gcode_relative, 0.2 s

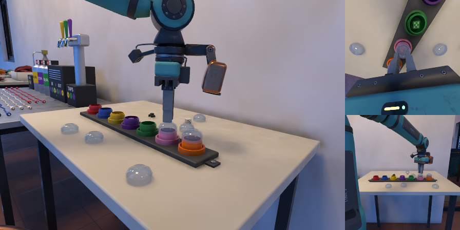R 402 -430 75, 0 0 -100, 91 43 0, 16. Camera 0 -680 191, 84 50 -23, 52 -86 4

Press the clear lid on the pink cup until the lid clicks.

G91 G1 X-24.9 Y-6.6 Z6.9
